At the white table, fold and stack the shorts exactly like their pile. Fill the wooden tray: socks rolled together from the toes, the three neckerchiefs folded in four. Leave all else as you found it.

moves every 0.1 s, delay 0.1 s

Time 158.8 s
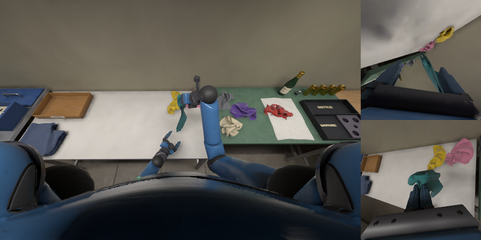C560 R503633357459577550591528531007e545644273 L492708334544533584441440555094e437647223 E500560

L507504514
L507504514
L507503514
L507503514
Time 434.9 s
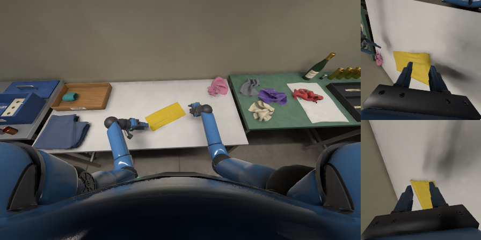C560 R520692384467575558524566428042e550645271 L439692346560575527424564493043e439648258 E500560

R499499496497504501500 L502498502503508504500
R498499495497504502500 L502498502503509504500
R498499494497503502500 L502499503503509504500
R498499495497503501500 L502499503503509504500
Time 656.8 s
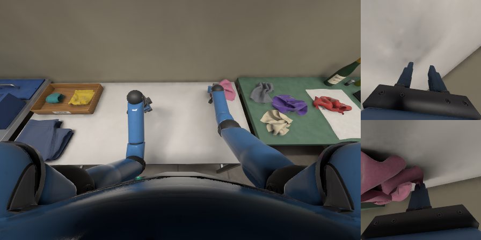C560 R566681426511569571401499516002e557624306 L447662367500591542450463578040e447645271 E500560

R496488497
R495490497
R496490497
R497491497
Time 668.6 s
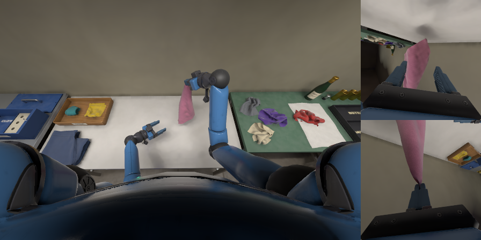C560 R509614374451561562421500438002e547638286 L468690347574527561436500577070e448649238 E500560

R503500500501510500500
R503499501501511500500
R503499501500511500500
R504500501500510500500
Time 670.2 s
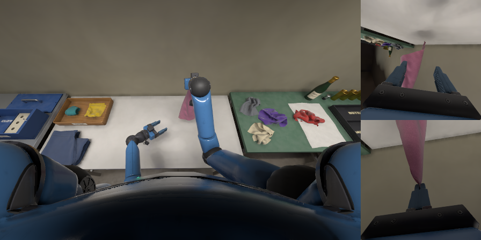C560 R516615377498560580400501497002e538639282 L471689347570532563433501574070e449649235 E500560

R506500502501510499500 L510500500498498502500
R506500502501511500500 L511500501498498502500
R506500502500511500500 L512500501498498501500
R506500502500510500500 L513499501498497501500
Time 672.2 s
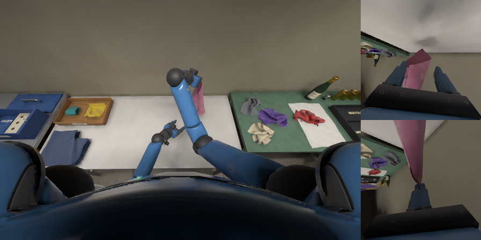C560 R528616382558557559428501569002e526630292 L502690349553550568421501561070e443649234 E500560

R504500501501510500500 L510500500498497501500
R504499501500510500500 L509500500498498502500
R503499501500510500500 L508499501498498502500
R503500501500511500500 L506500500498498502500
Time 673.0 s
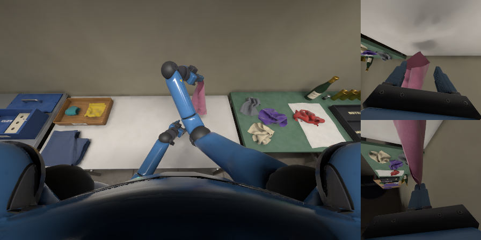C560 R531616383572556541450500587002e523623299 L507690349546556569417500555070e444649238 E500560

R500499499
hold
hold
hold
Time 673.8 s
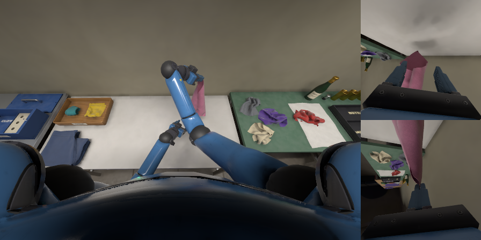C560 R531616383572556541450500587002e523623299 L507689349545556569416500555070e444649238 E500560

hold
hold
hold
hold
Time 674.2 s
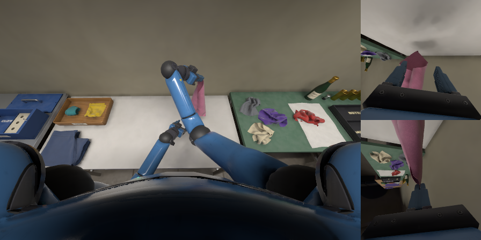C560 R531616383572556541450500587002e523623299 L507689349545556569416500555070e444649238 E500560

hold
hold
hold
hold
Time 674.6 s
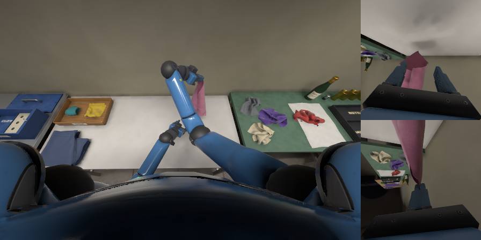C560 R531616383572556541450500587002e523623299 L507689349545556569416500555070e444649238 E500560

hold
hold
hold
hold
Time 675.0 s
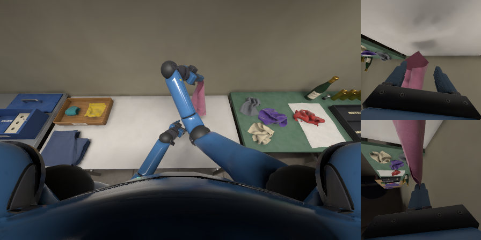C560 R531616383572556541450500587002e523623299 L507689349545556569416500555070e444649238 E500560

hold
hold
hold
hold
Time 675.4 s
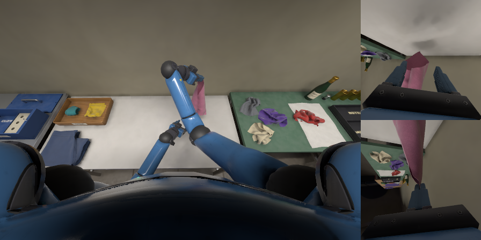C560 R531616383572556541450500587002e523623299 L507689349545556569416500555070e444649238 E500560

hold
hold
hold
hold
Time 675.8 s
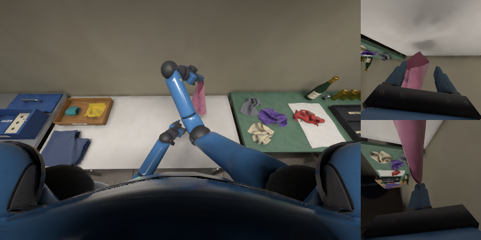C560 R531616383572556541450500587002e523623299 L507689349545556569416500555070e444649238 E500560

hold
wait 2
R499499499500497500500 L499500500500501500500
R497498497500494500500 L497500499500502500497
R496497496500493500500 L495501499
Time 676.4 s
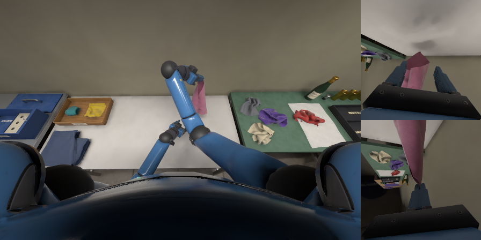C560 R531616383571556543448500585002e523624297 L507690349546556569417500556070e444649237 E500560

R496497495500493500500 L494502499501501499500
R495497495500493500500 L492503499
R495497495500493500500 L490503498500501500497
R495497495500493500500 L489503498500502500500
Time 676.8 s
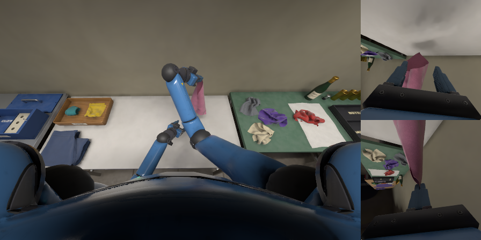C560 R529614381566556551439500579002e524627294 L504691349548555568418500557064e443649236 E500560

R494497495500493500500 L489504499
R494496495500493500500 L488504499500501500500
R494496494500493500500 L489504499500501500497
R494496494500493500500 L490504499500501500500
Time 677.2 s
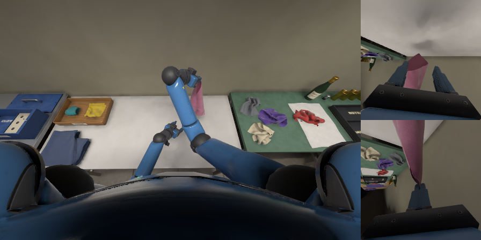C560 R527613379560556557432500573002e524629292 L499692348549555567419500559064e443649234 E500560

R493496493500493500500 L491504499500501500500
R493496493500493500500 L493504499500501500500
R493496494500493500500 L495504499500501500497
R493496494500493500500 L496504500501501500500
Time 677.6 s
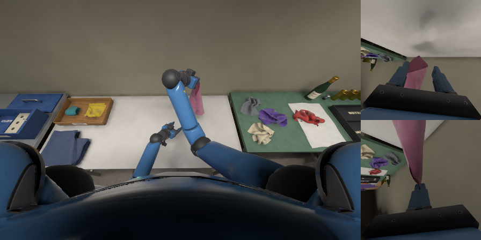C560 R523611376553556564423500564002e525632288 L495694348551555566420500560058e444649233 E500560

R493496493500493500500 L497503501501501500500
R493496493500493500500 L497503503500501500500
R493496493500493500500 L498504504500502500497
R493496494500493500500 L498504505
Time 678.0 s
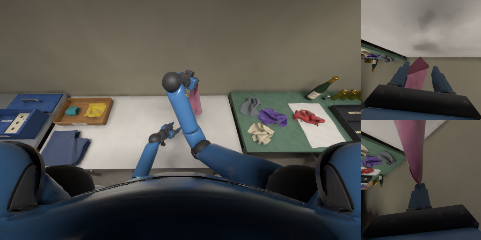C560 R520610373546556569417500555002e525633286 L494696349552554566421500562055e444649234 E500560

R493496494500493500500 L498504506500501500500
R494496494500493500500 L498504506500501500500
R494496494500493500500 L499504507500501499497
R494496494500493500500 L499504507500501500500
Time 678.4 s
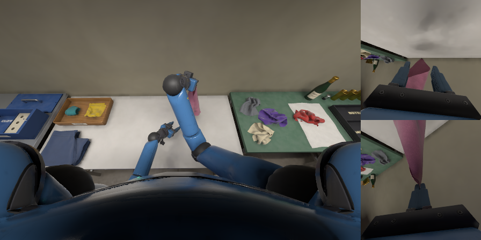C560 R517608370538556573411500546002e526635283 L493698352553554565423500564052e445649237 E500560

R493496494500493500500 L498503507500501500500
R494496494500493500500 L498504507500502500500
R494497494500493500500 L499503507501502500496
R494497495500493500500 L499503507
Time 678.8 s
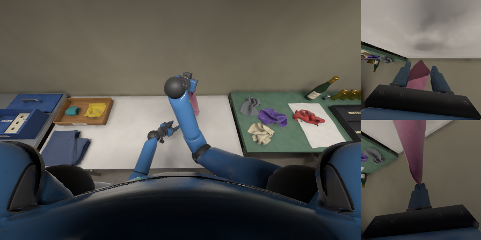C560 R514606367530556577407500536002e526636282 L492699355555554564424500565048e446650241 E500560

R495497495500492500500 L499503506500501500500
R496497495500492500500 L499502505
R496497496500493500500 L500501504500501500497
R496498496500493500500 L500502503500501500500
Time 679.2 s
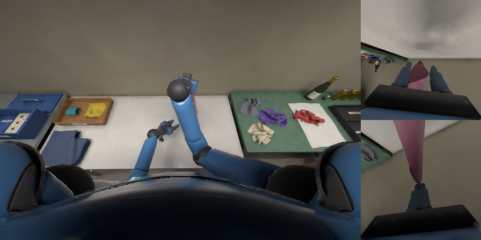C560 R512605365521556580403500525002e527637280 L492701358556553563425500566045e447650244 E500560

R497498497500493500500 L500501502500501500500
R498498498
hold
hold
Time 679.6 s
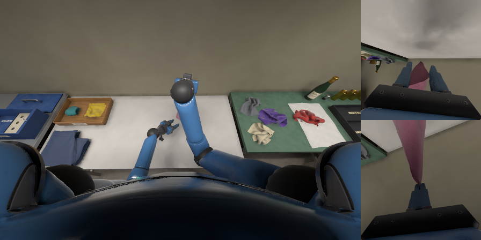C560 R511604364515556581402500518002e528637280 L492701358557553562426500567045e447650245 E500560

hold
hold
hold
hold
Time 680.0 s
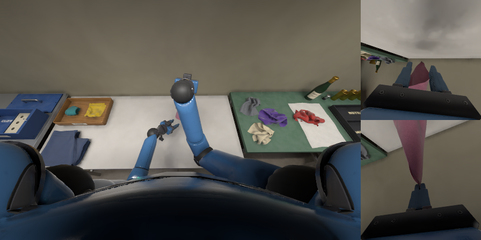C560 R511604364515556581402500518002e528637280 L492701358557553562426500567045e447650245 E500560

hold
hold
hold
R500500500
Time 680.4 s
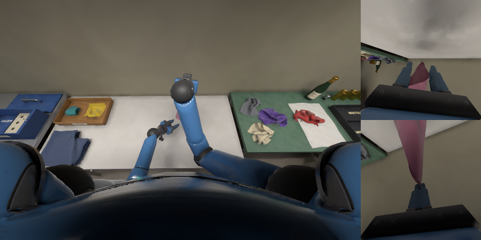C560 R511604364515556581402500518002e528637280 L492701358557553563426500567045e447650245 E500560

hold
hold
hold
hold
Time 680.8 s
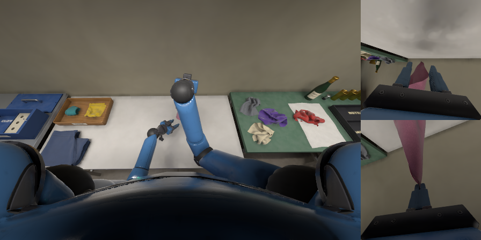C560 R511605364515556581402500518002e528637280 L492701358557553563426500567045e447650245 E500560

hold
hold
hold
hold
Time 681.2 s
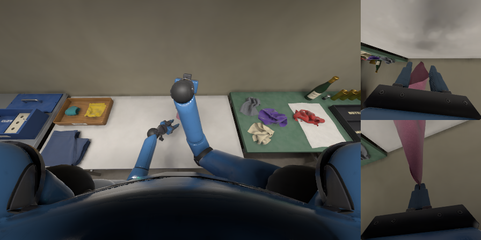C560 R511605364515556581402500518002e528637280 L492701358557553563426500567045e447650245 E500560

hold
hold
hold
hold
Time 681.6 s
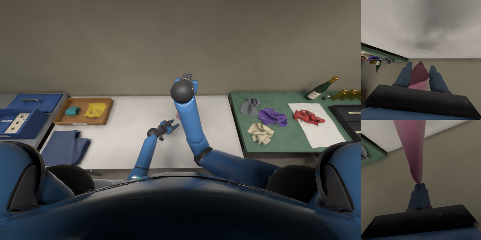C560 R511605364515556581402500518002e528637280 L492701358557553563426500567045e447650245 E500560

hold
hold
hold
hold
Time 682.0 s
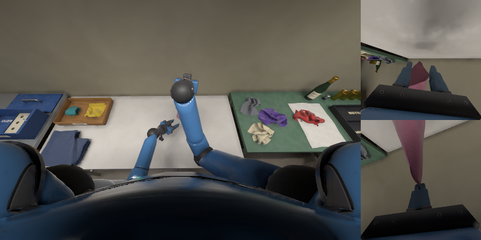C560 R511605364515556581402500518002e528637280 L492701358557553563426500567045e447650245 E500560

hold
L499501501501505498500
L499501502502510497500
L499501504502511497500
L499502506501511498500
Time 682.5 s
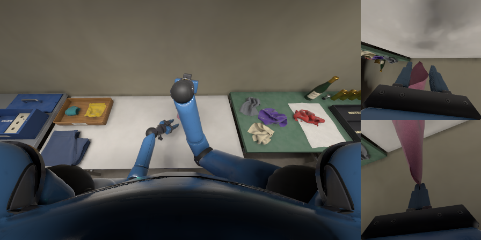C560 R511604364515556581402500518002e528637280 L492701359564550558433501574045e447649250 E500560

L499503508501511498500
L499503509502511497500
L499503510502511497500
L499503510501511497500
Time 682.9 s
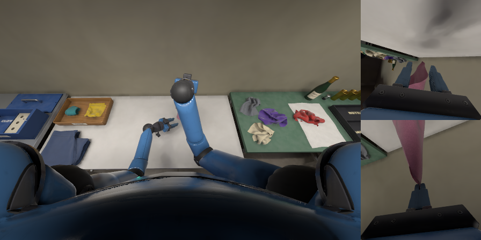C560 R511605364515556581402500518002e528637280 L491703362575546547446501584045e447648261 E500560

L498502511501511497500
L498502511502511498500
L499503510502511498500
L499503508501511497500
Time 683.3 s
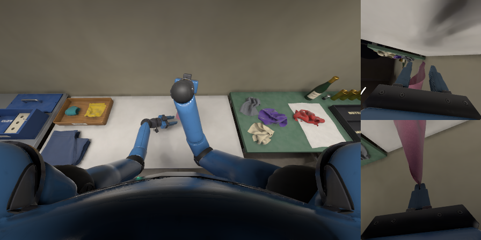C560 R511605364515556581402500518002e528637280 L491704367584542535461501592045e445643277 E500560

L499501507501511497500
L500500506502511498500
L502500505501507499500
L504500503
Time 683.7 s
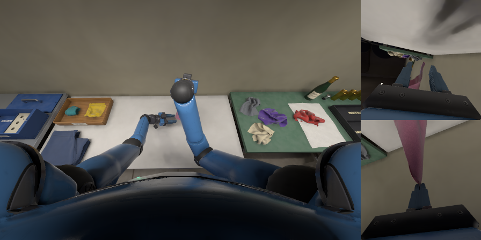C560 R511605364515556581402500518002e528637280 L491704370590537522476500597045e443633295 E500560

L508500502
L512499502
L515499503
L516500503
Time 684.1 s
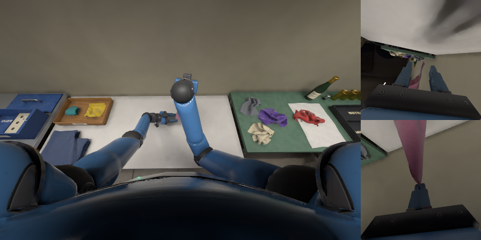C560 R511605364515556581402500518002e528637280 L495704372590537521477500597045e445632298 E500560

L517500503
L518500503
L518500502
L517500501
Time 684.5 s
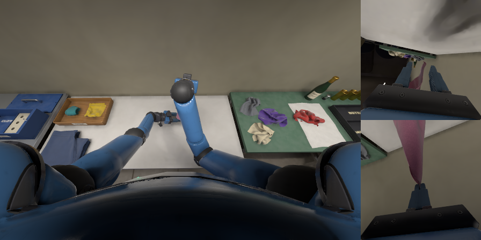C560 R511605364515556581402500518002e528637280 L503704373590537521477500597045e448629301 E500560

L515499501
L512499501
L509500501
L506500501
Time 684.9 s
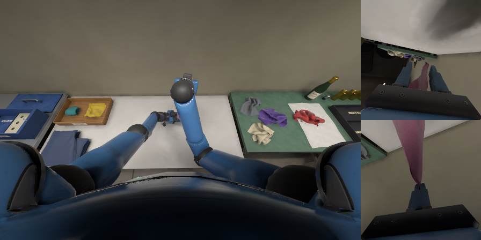C560 R511605364515556581402500518002e528637280 L509704373590537521477500597045e451626304 E500560

hold
L501499500
hold
hold
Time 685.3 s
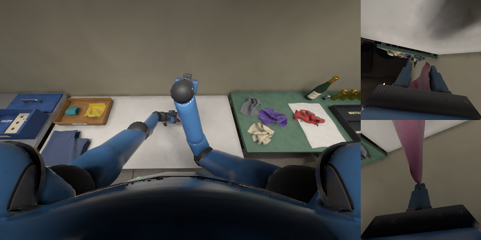C560 R511605364515556581402500518002e528637280 L510704374590538522477500597045e452625305 E500560

L500500500500500500489
L500499500500500500478
L501499501e500504495
L501499500500500500467e500508491
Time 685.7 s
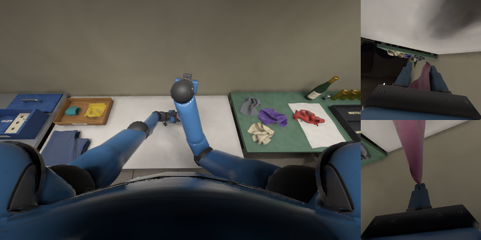C560 R511605364515556581402500518002e528637280 L510704374590537522477500597045e452625305 E500560

L501499500e500504494
L500499500500500500490e500500500
L500499501500500500494e501496504
L500499501500500500494e501494506
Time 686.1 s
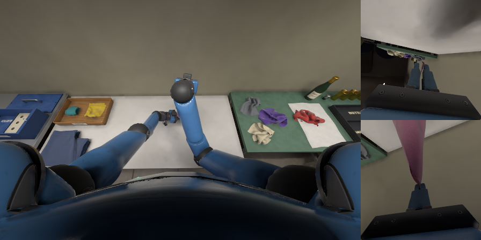C560 R511604364515556581402500518002e528637280 L510704374590538522477500597015e452626304 E500560

L501499501500500500493e501495504
L501499500500500500492e500498502
L500499500500500500492
hold
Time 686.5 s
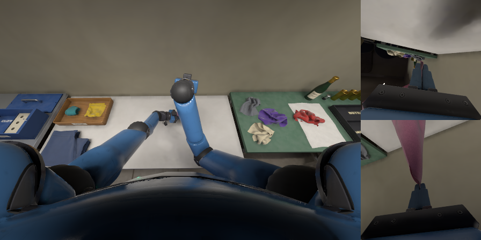C560 R511605364515556581402500518002e528637280 L510704374590538522477500597006e452625305 E500560

hold
hold
hold
hold
hold
